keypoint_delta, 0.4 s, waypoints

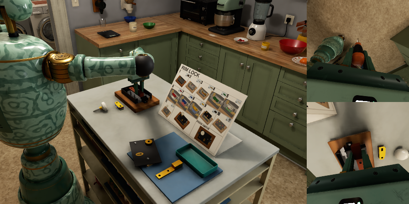R -77 694 1262, 0 100 1, -82 0 -57, 23. L -895 523 1584, 0 100 0, 34 0 94, 28. Base. Camera 797, 0 52 86, 100 0 0

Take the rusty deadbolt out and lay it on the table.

R559513377480501487518500514 L500499499490501474510501527 B500500500
